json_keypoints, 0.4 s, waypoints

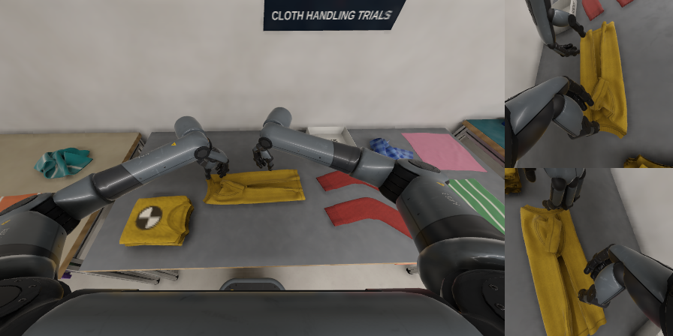R 560 -56 924, -31 -27 -91, 69 60 -40, 33, tips 17 22 123, 26 71 125, 6 72 125, -15 72 121. L 508 145 933, -19 29 -94, -53 77 35, 33, tips 17 -22 124, 26 -71 125, 6 -72 125, -15 -72 121. Base. Head 0 52. Camera 125 0 1467, 62 0 -79, 0 -100 0
{"right": {"points": [596.4, -24.5, 1033.9, 541.5, -72.2, 934.8, 577.8, -40.5, 913.5], "thumb": [17.1, 22.3, 123.2], "index": [25.7, 71.3, 124.8], "middle": [5.6, 71.8, 124.7], "ring": [-14.8, 71.8, 120.7]}, "left": {"points": [530.9, 109.8, 1045.0, 494.3, 165.6, 941.8, 522.4, 124.4, 923.3], "thumb": [16.7, -21.9, 123.8], "index": [25.7, -71.3, 124.8], "middle": [5.6, -71.8, 124.5], "ring": [-14.8, -72.0, 120.8]}, "base": [0.0, 0.0, 0.000], "head": [-0.002, 0.908]}

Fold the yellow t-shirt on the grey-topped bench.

{"right": {"points": [581.6, 64.2, 1062.0, 558.8, 17.6, 950.6, 580.7, 64.5, 939.1], "thumb": [17.1, 22.0, 123.3], "index": [25.5, 71.5, 124.8], "middle": [5.6, 72.1, 124.2], "ring": [-14.9, 71.7, 120.8]}, "left": {"points": [489.8, 145.5, 1068.3, 476.1, 191.1, 955.0, 492.6, 141.6, 945.5], "thumb": [17.2, -21.8, 123.5], "index": [25.9, -71.9, 124.4], "middle": [5.6, -71.8, 124.0], "ring": [-15.1, -72.1, 120.9]}, "head": [0.000, 0.908]}
